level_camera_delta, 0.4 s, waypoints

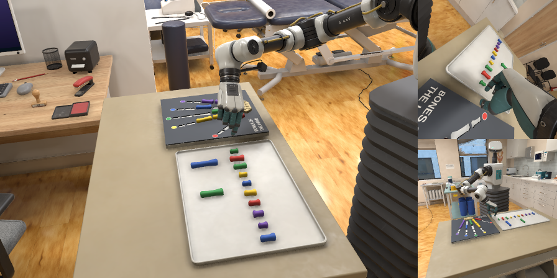R 38 598 1036, -16 99 -1, 13 1 -99, 11, tips 15 28 124, 15 66 126, 6 44 74, -10 40 66, -21 39 60. Base. Camera 1458, -3 52 85, 100 6 0

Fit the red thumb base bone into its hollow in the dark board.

R509510414498509511501t500500500i500500500m500500500r500500500l500500499 B500500500
